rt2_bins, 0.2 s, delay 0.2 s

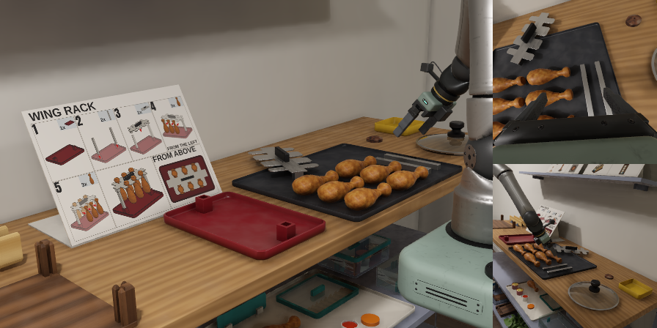R 384 -288 122, 61 6 -79, -6 -99 -12, 110. Camera -421 1143 514, 68 -68 -29, -71 -70 -3

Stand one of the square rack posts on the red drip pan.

0 124 121 125 121 128 131 0
